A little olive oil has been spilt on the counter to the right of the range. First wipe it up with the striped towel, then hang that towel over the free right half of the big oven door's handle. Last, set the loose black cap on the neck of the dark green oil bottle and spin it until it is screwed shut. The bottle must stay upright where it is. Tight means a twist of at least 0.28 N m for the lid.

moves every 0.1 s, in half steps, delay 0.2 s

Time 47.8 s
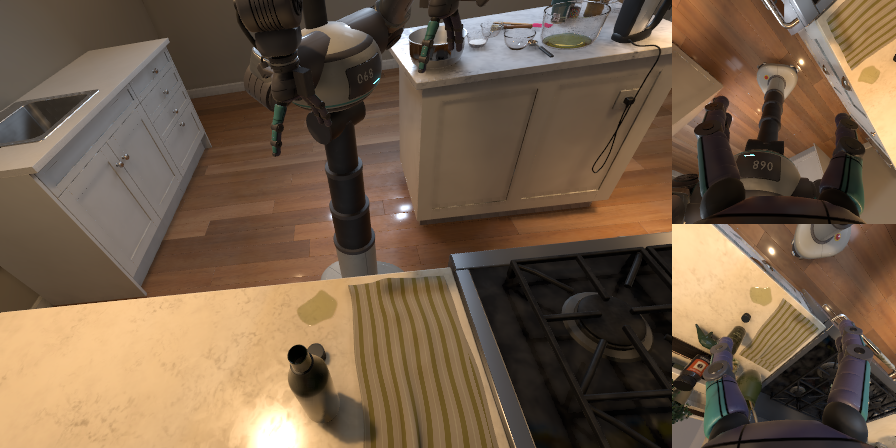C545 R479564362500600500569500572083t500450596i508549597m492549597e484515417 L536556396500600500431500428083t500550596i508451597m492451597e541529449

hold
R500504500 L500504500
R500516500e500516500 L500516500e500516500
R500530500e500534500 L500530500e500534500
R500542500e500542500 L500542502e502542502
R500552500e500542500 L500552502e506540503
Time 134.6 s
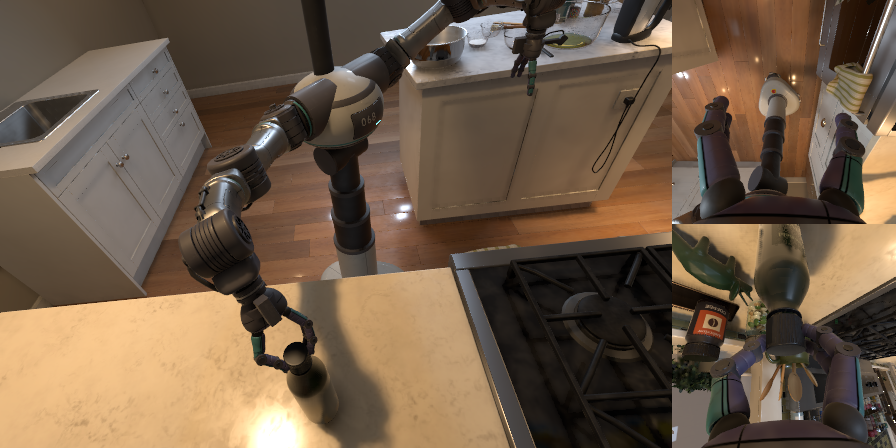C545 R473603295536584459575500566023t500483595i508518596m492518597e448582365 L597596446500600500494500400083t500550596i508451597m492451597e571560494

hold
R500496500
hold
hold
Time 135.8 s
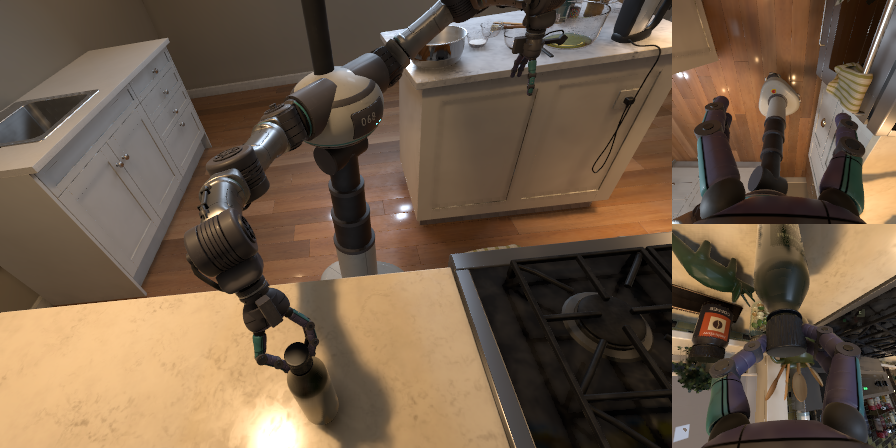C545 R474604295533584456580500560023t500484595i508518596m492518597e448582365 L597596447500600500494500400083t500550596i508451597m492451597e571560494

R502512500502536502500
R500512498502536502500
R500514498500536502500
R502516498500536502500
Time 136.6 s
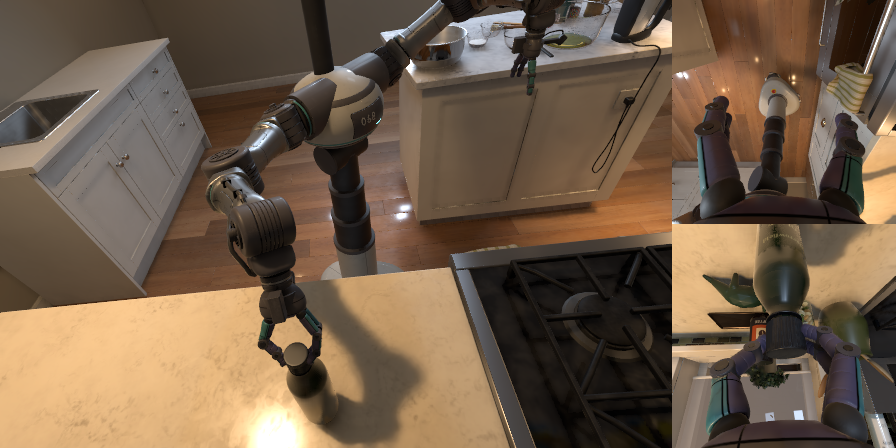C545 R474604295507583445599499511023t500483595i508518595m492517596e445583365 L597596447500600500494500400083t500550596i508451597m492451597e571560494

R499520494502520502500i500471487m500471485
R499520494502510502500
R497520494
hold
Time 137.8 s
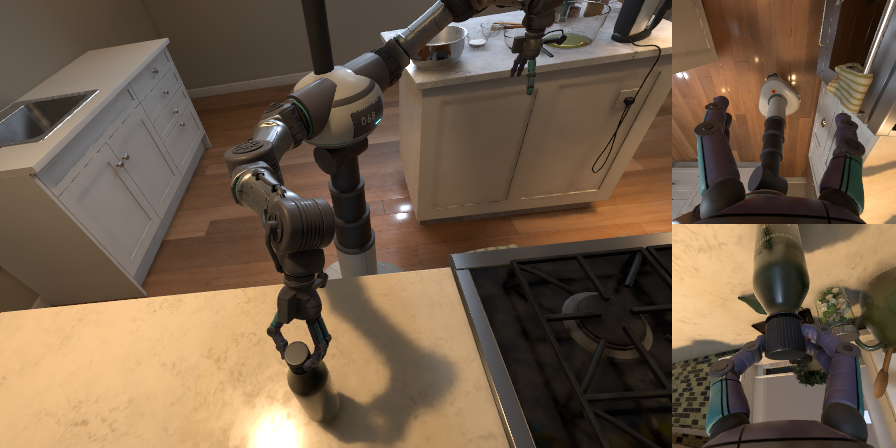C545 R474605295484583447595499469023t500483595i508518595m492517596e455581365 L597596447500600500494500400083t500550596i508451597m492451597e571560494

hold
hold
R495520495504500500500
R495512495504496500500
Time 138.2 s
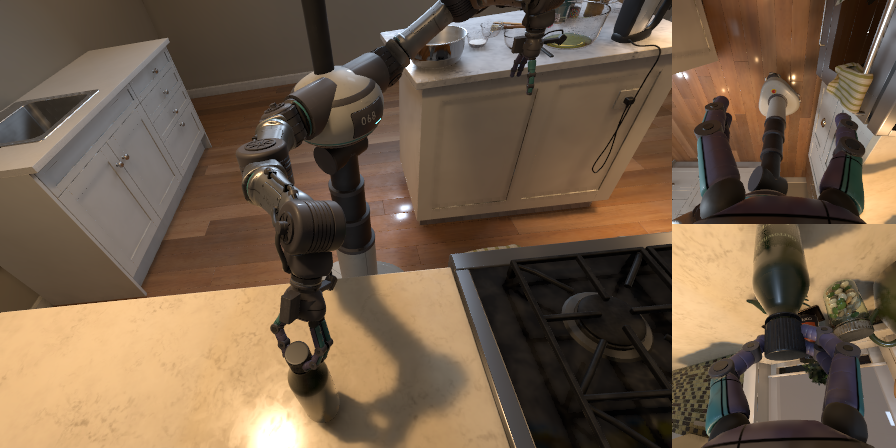C545 R474605295477583450590499457023t500483595i508517595m492517595e460581365 L598596447500600500494500400083t500550596i508451597m492451597e571560494

R498506496502494502500
R498502498500494502500
R498502498500496500500
hold
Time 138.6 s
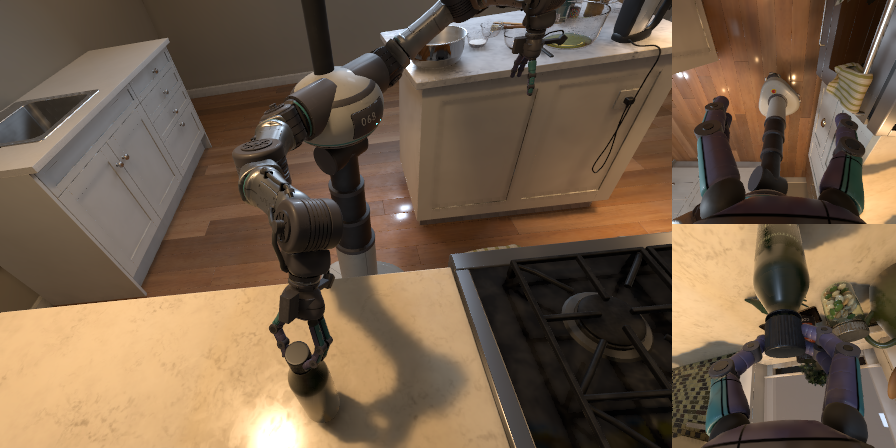C545 R474604295479584450592500460023t500483595i508518595m492517596e459580365 L598596447500600500494500400083t500550596i508451597m492451597e571560494

R498504500
Ri500470485
hold
Rt500528484i500476490m500477490
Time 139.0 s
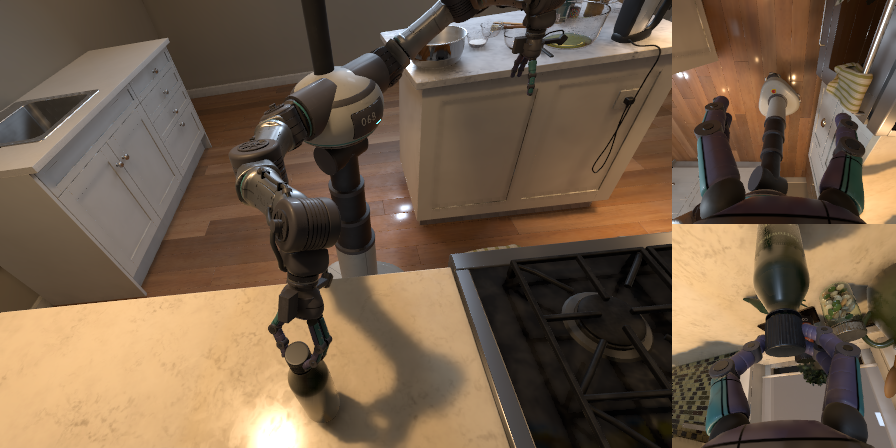C545 R474604295480584449593499462023t500483595i508518596m492517596e458580365 L598596446500600500494500400083t500550596i508451597m492451597e571560494

Rt500510497i500491498m500491498
Rt500499500i500500501m500499500
Ri500501500m500500499
Rm500500499
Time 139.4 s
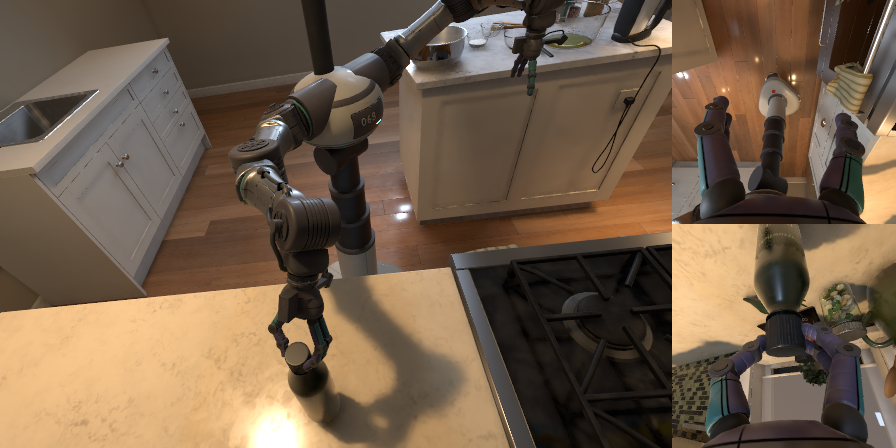C545 R474604295480584449593499462024t500483595i508518596m492518596e457580365 L598596446500600500494500400083t500550596i508451597m492451597e571560494

Rt500500499i500501500m500501500
Rt500498500i500502500m500502500
Rt500493500i500507500m500508500
Rt500489501i500512500m500511500
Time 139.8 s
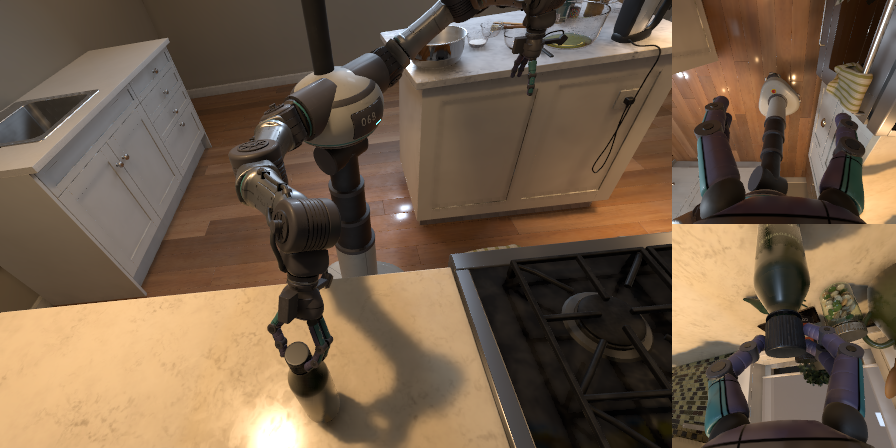C545 R474604295480584449593499462028t500480595i508521596m492520596e457580365 L598596446500600500494500400083t500550596i508451597m492451597e571560494

Rt500487501i500512500m500512500
hold
Ri500503500m500505500
hold
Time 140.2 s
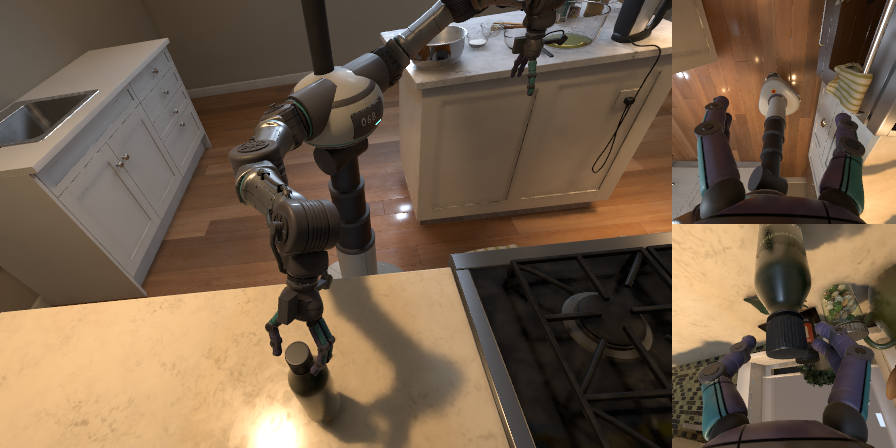C545 R474604295479584449592500462051t500469596i508532596m492530596e457580365 L597596446500600500494500400083t500550596i508451597m492451597e571560494

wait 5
R500498500
R502488504
R505474511
R508456519e500486502
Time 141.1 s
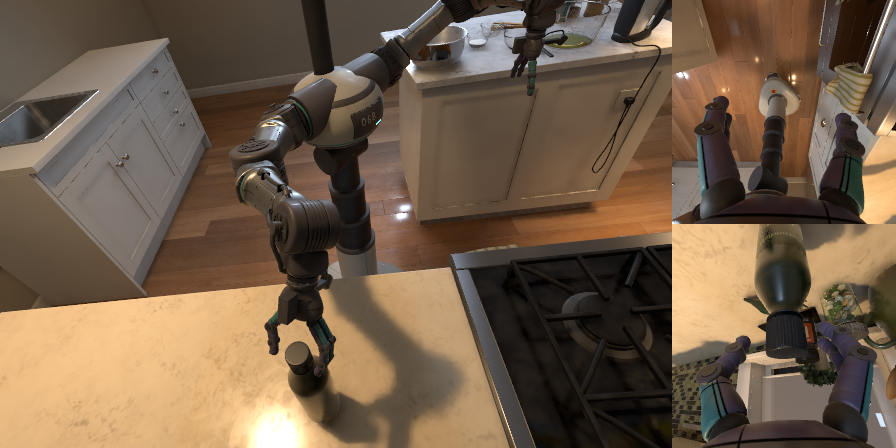C545 R474604295479584449592500462056t500466596i508533596m492534596e458580365 L597596446500600500494500400083t500550596i508451597m492451597e571560494

R511438527
R516428530
R514426531
R514428531
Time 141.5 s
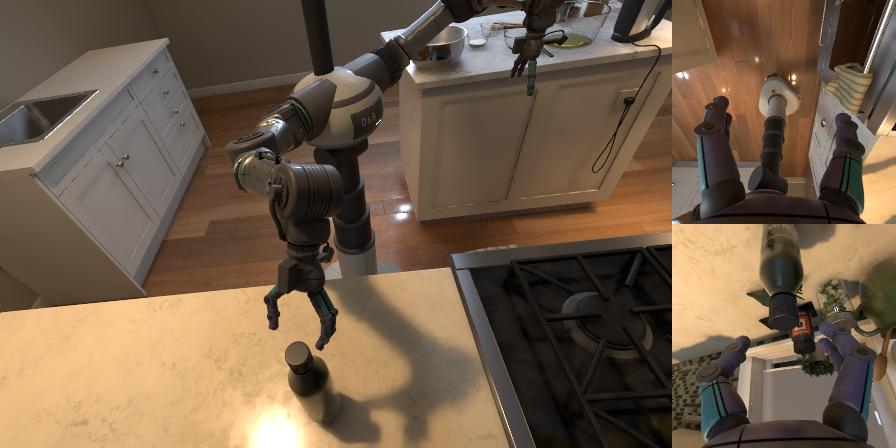C545 R476593300480584449593500462056t500466596i508533596m492534596e457577366 L597596446500600500494500400083t500550596i508451597m492451597e571560494

R513432529
R510448521
R506468513
R503484506
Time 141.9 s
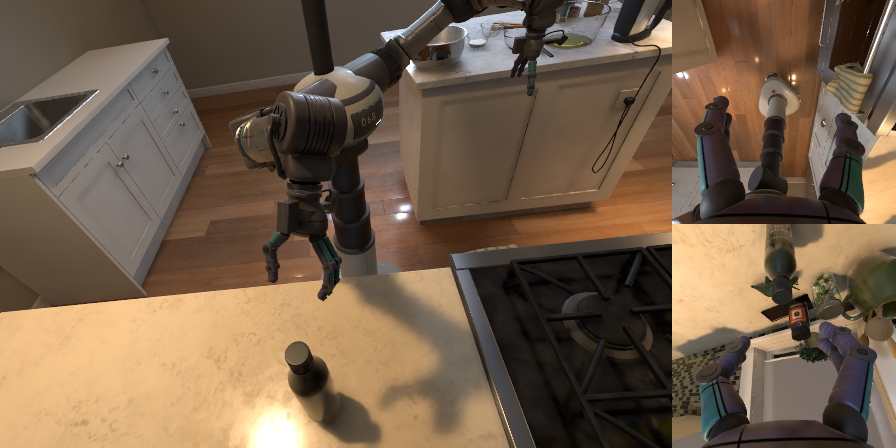C545 R479578306480584449593499462056t500466596i508533596m492534596e462568369 L597596446500600500494500400083t500550596i508451597m492451597e571560494

R500496502
hold
hold
hold
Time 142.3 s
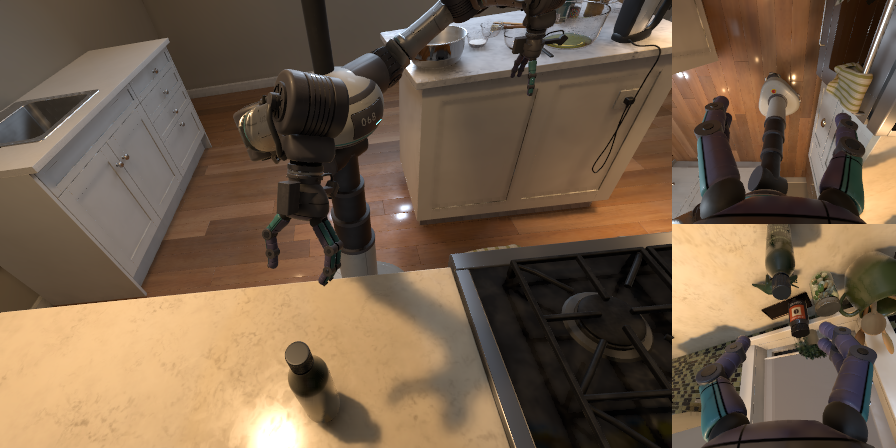C545 R480575307480584449593500462056t500466596i508533596m492534596e464566371 L598596446500600500494500400083t500550596i508451597m492451597e571560494

hold
hold
hold
hold
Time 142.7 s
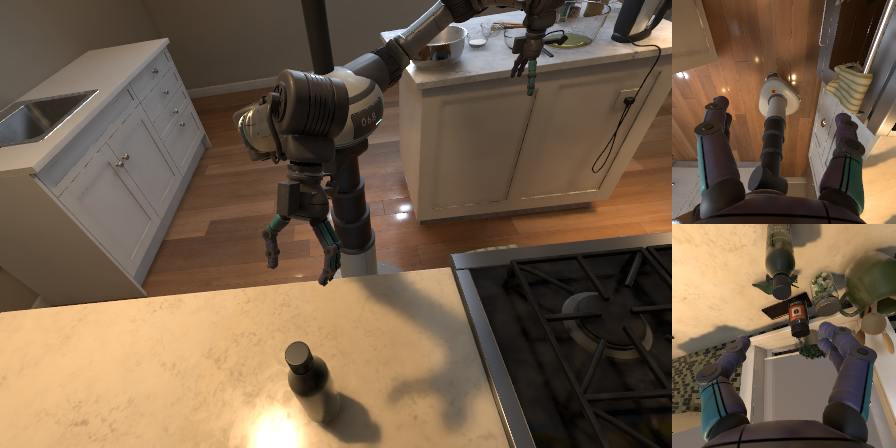C545 R480575307479584449592500462056t500466596i508533596m492534596e464566371 L598596446500600500494500400083t500550596i508451597m492451597e571560494

R500500500
hold
hold
hold
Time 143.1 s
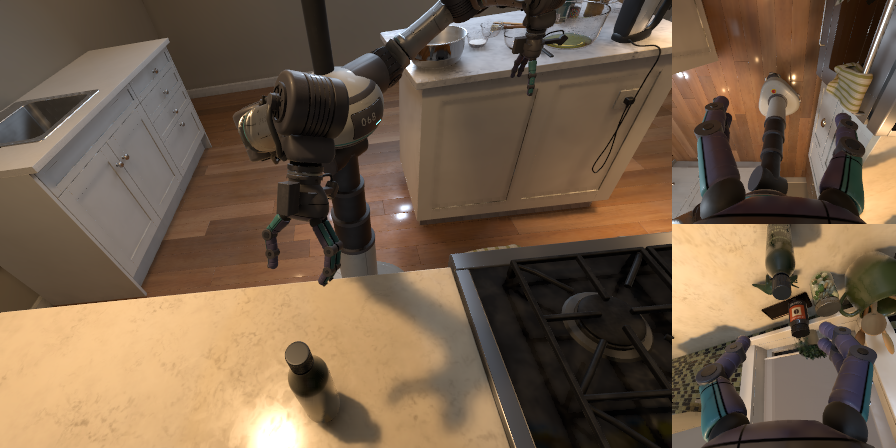C545 R480575307479584449592500462056t500466596i508533596m492534596e464566371 L598596446500600500494500400083t500550596i508451597m492451597e571560494

done
